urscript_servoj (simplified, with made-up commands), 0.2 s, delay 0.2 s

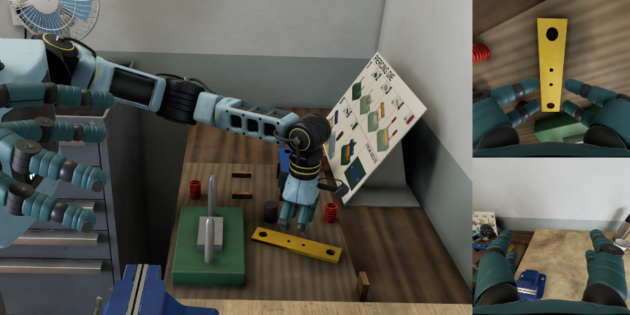R joints 16 63 71 143 -81 104 -60, 305 -346 500, 94 16 -29, 16 -99 -4, 112, tips 19 -66 131, 19 66 131, -19 66 131, -19 -66 131. L joints 64 21 -62 66 -119 95 -74, 572 147 61, 0 0 -100, -36 -93 0, 31, tips 19 24 110, 19 -24 111, -19 -24 111, -19 24 111. Torso joints 705. Base. Camera 418 -717 704, 2 87 -48, 100 0 3
right: servoj([0.2802, 1.1072, 1.2441, 2.4889, -1.4170, 1.8082, -1.0388])
right: rq_move(0)
right: set_thumb([0.019, -0.066, 0.131])
right: set_index([0.019, 0.066, 0.131])
right: set_middle([-0.019, 0.066, 0.131])
right: set_ring([-0.019, -0.066, 0.131])
left: servoj([1.1177, 0.3730, -1.0852, 1.1493, -2.0769, 1.6583, -1.2913])
left: rq_move(184)
left: set_thumb([0.019, 0.024, 0.110])
left: set_index([0.019, -0.024, 0.111])
left: set_middle([-0.019, -0.024, 0.111])
left: set_ring([-0.019, 0.024, 0.111])
set_torso([0.705])
set_base([0.000, 0.000, 0.0000])

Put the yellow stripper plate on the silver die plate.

left: servoj([1.1155, 0.3731, -1.0876, 1.1495, -2.0815, 1.6502, -1.2923])
left: rq_move(170)
left: set_thumb([0.019, 0.028, 0.111])
left: set_index([0.019, -0.028, 0.112])
left: set_middle([-0.019, -0.027, 0.111])
left: set_ring([-0.019, 0.027, 0.111])
set_base([0.000, 0.000, -0.0004])
